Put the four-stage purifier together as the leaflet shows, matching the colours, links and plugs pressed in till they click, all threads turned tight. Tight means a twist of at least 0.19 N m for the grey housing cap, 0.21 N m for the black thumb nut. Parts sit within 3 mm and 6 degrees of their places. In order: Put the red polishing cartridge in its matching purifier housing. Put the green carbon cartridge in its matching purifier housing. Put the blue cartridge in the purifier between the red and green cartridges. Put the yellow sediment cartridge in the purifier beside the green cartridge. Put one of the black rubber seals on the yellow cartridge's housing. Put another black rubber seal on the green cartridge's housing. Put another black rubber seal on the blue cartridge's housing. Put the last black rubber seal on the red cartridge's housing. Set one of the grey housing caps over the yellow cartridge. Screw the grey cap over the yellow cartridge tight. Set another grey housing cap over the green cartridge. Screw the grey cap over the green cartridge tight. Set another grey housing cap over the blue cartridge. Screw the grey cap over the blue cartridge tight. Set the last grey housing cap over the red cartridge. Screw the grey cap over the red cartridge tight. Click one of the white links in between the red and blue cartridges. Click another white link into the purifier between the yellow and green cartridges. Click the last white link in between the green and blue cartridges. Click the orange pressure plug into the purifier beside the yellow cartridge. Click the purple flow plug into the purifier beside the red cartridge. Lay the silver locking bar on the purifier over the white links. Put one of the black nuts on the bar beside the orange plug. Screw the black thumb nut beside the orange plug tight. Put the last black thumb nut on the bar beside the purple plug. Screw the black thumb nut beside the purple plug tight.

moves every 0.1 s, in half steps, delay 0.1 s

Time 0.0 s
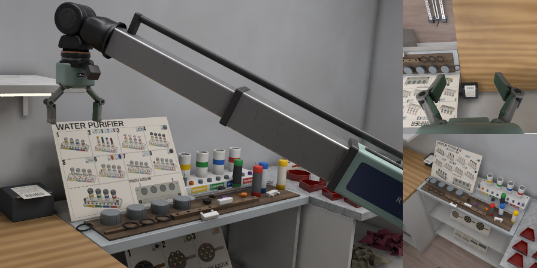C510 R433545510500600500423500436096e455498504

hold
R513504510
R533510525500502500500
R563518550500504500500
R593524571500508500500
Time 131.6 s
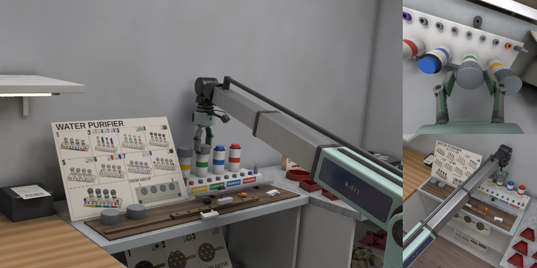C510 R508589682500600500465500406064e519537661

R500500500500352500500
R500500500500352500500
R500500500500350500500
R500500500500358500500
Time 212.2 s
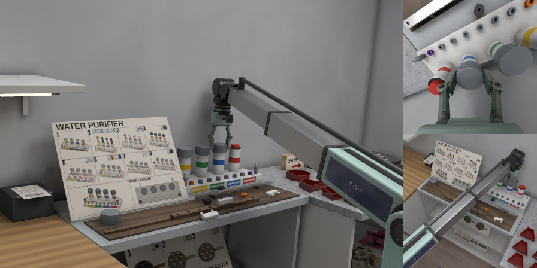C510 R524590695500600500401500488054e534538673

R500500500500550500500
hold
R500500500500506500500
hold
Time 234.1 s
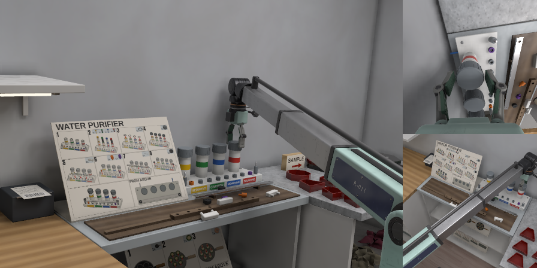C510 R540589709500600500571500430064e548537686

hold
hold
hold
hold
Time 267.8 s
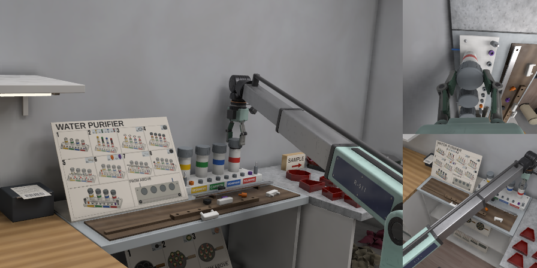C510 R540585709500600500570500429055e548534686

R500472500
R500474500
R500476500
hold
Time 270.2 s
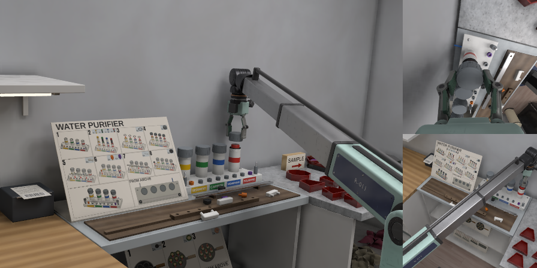C510 R540580709500600500582500443055e548529686

R498540499
R500538500
R500528500
R500518500
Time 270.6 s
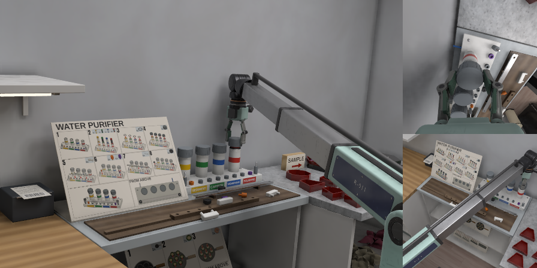C510 R540587709500600500582500443055e548535686

R500514500
R500512500
hold
hold
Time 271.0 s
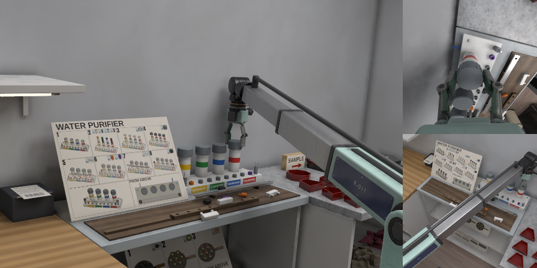C510 R540589709500600500582500443055e548536686

hold
R500502500500548500500
R500504500500596500500
R500504500500634500500
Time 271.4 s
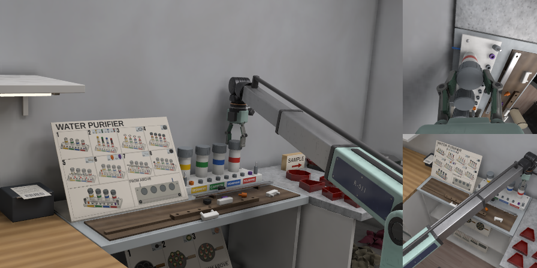C510 R540589709500600500568500427055e548536686

R500504500500646500500
R500504500500650500500
R500504500500650500500
R500504500500652500500
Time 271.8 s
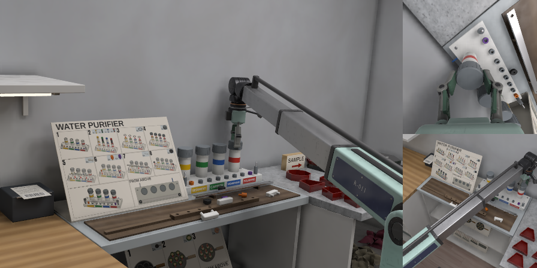C510 R540589709500600500491500400055e548537686

R500504500500652500500
R500504500500652500500
R500504500500650500500
R500504500500650500500
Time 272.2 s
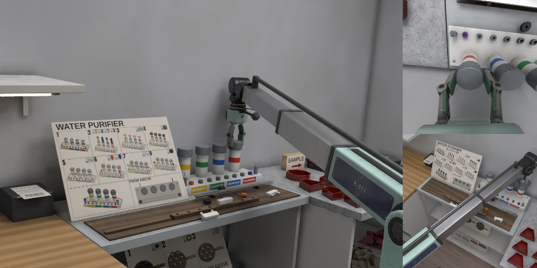C510 R540589709500600500419500442055e548537686

R500504500500650500500
R500504500500652500500
R500504500500652500500
R500504500500652500500
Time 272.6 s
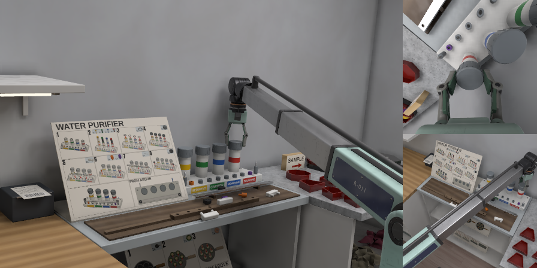C510 R540589709500600500403500524055e548537686

R500504500500644500500
R500504500500604500500
R500504500500558500510
R500504500500524500509
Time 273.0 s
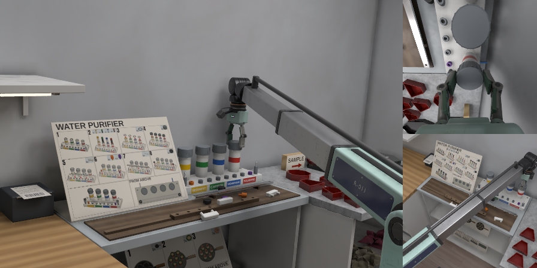C510 R540589709500600500437500577055e548537686

R500502500500500500500
R500500500500454500500
R500496500500404500500
R500498500500370500500
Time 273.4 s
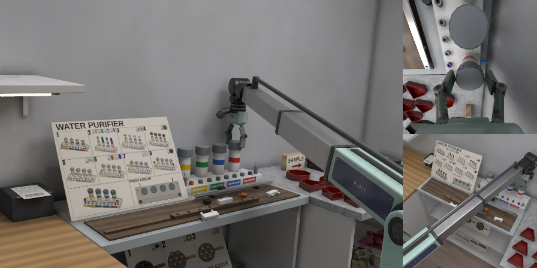C510 R540589709500600500423500564064e548537686

R500498500500356500500
R500498500500352500500
R500500500500350500500
R500500500500350500500
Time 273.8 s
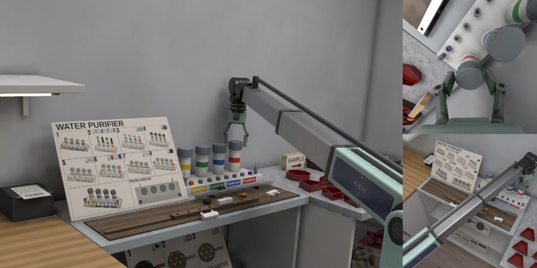C510 R540589709500600500401500486064e548537686

R500500500500350500500
R500500500500350500500
R500500500500350500500
R500500500500350500500
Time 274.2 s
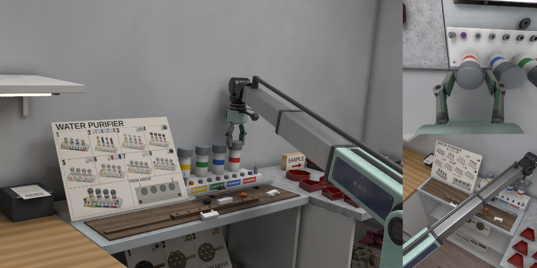C510 R540589709500600500446500416064e548537686

R500500500500350500500
R500500500500352500500
R500500500500352500500
R500500500500350500500
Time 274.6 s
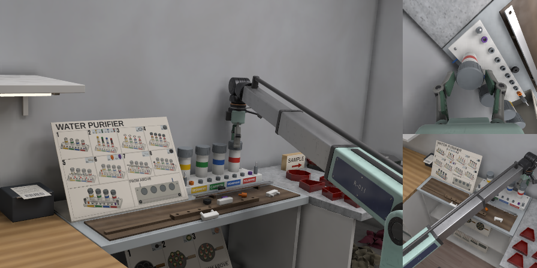C510 R540589709500600500527500404064e548537686

R500500500500358500500
R500500500500398500500
R500500500500444500500
hold
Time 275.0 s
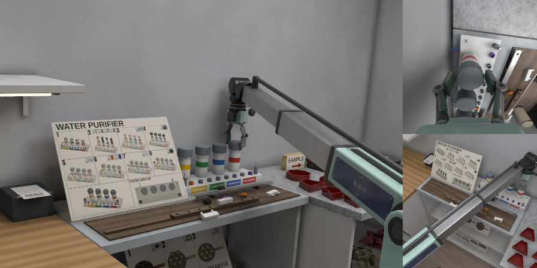C510 R540589709500600500580500440064e548537686

hold
hold
hold
R500500500500500500460
R500500500500506500460
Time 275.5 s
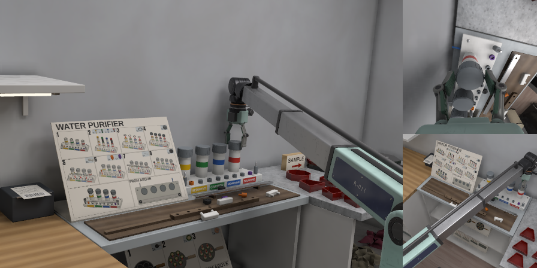C510 R540589709500600500581500442064e548537686

R500500500500546500460
R500500500500592500460
R500502500500628500490
R500502500500644500490
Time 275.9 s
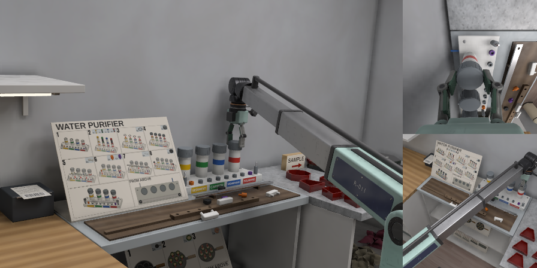C510 R540589709500600500552500414054e548537686

R500502500500648500490
R500502500500650500500
R500502500500650500500
R500502500500650500500
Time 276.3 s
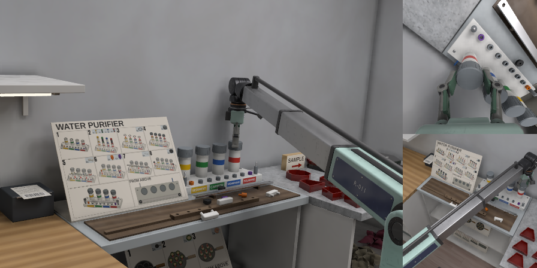C510 R540589709500600500470500405054e548537686

R500502500500650500500
R500502500500650500500
R500502500500650500500
R500502500500650500500
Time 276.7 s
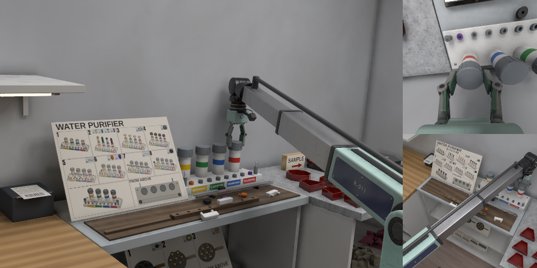C510 R540589709500600500408500460054e548537686

R500502500500650500500
R500502500500650500500
R500502500500650500500
R500502500500644500500
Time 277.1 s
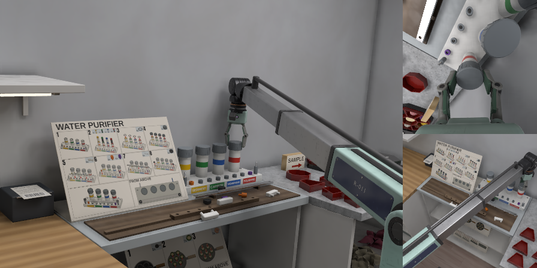C510 R540589709500600500410500544054e548537686

R500502500500604500500
R500502500500558500510
hold
R500500500500500500500
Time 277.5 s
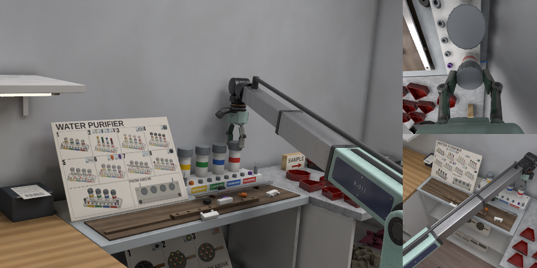C510 R540589709500600500439500579059e548537686

R500500500500454500500
R500498500500406500500
R500500500500370500500
R500500500500356500500
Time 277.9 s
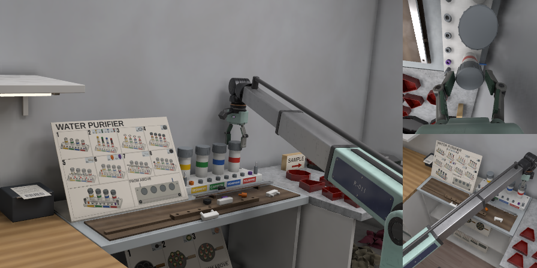C510 R540589709500600500412500548064e548537686

R500500500500352500500
R500500500500350500500
R500500500500350500500
R500500500500350500500
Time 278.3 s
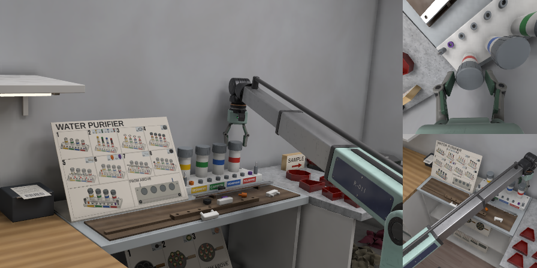C510 R540589709500600500406500466064e548537686

R500500500500350500500
R500500500500350500500
R500500500500350500500
R500500500500350500500
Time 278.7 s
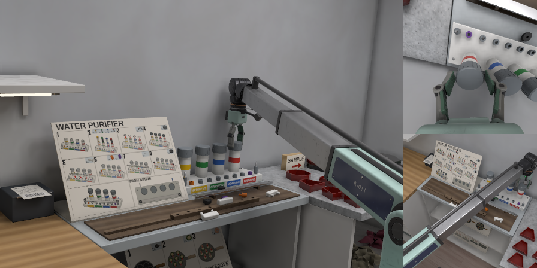C510 R540589709500600500465500406064e548537686

R500500500500350500500
R500500500500350500500
R500500500500350500500
R500500500500358500500
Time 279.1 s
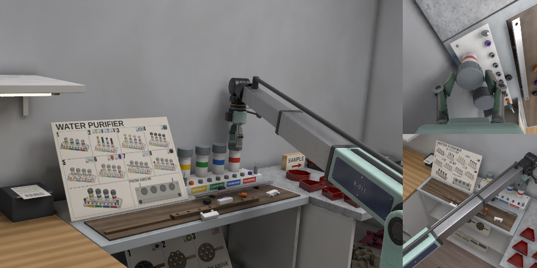C510 R540589709500600499548500412064e548537686

R500500500500398500500
hold
hold
hold
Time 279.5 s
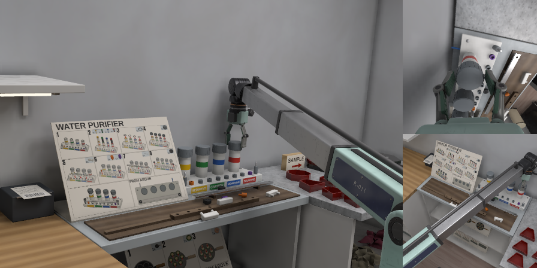C510 R540589709500600499581500441064e548537686

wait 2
R498500499500498500460
R498500499500506500460
R498500499500544500460
R500500500500592500460
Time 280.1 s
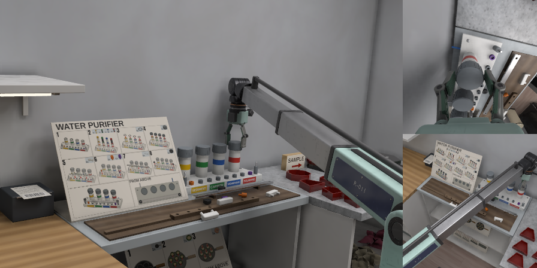C510 R540589709500600500580500440055e548537686

R500502500500628500490
R500502500500644500490
R500502500500648500490
R500502500501650498500
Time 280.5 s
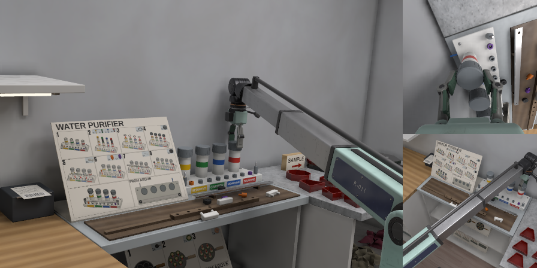C510 R540589709500600500523500403055e548537686

R500502500501650498500
R500502500501650498500
R500502500500650500500
R500502500500650500500
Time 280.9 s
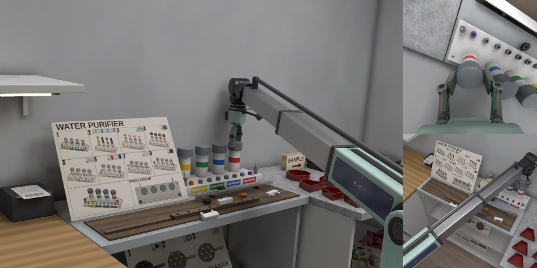C510 R540589709500600500441500419055e548537686

R500502500500652500500
R500502500501652498500
R500502500501650498500
R498502499500650500500
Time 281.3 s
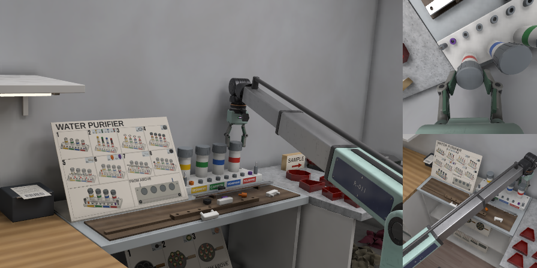C510 R540590709500600500400500492055e548537686

R498502499500650500500
R498502499500642500500
R498502499500604500500
R498500499498558499510
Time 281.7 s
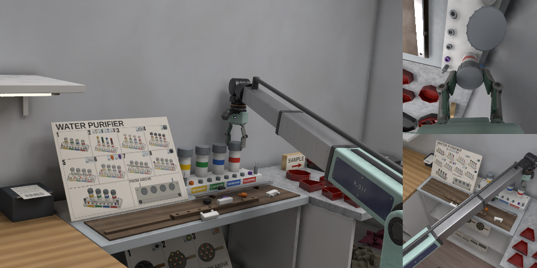C510 R540590709500600500427500568055e548537686

R498500499498522499509
R498500499500498500500
R502500501500454500500
R502500501500406500500
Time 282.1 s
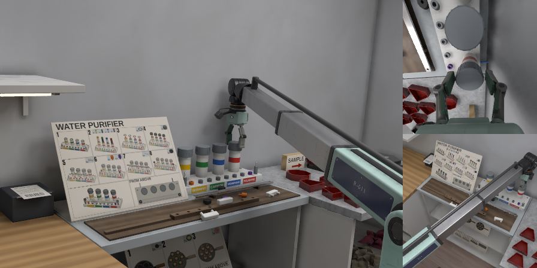C510 R540590709500600500437500578064e548537686

R500500500500370500500
R500500500500354500500
R500500500500352500500
R500500500500350500500
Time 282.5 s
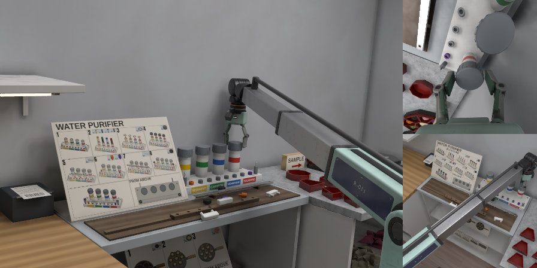C510 R540590709500600500402500518064e548537686

R500500500500350500500
R500500500500350500500
R500500500500350500500
R500500500500350500500
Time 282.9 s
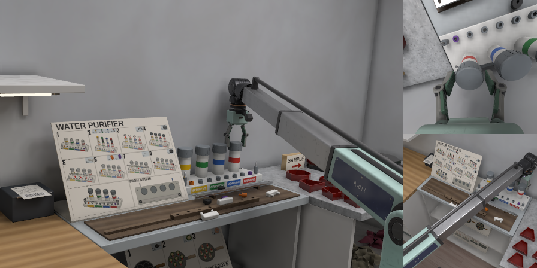C510 R540590709500600500422500438064e548537686

R500500500500350500500
R500500500500352500500
R500500500500352500500
R500500500500350500500
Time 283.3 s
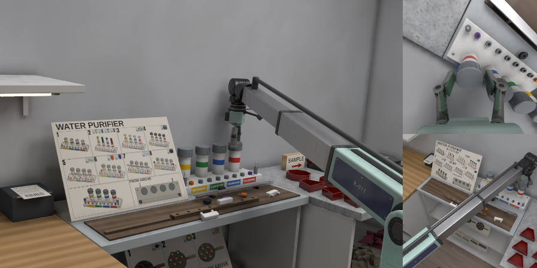C510 R540590709500600500496500400064e548537686

R500500500500350500500
R500500500500358500500
R500500500500398500500
R500500500500444500500
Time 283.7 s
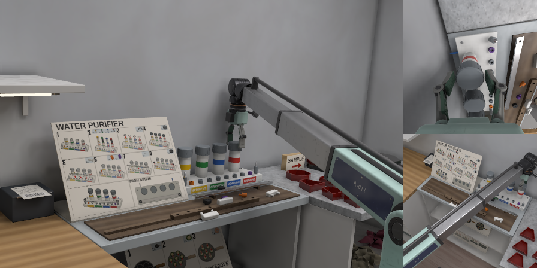C510 R540590709500600500571500430064e548537686

hold
hold
hold
hold
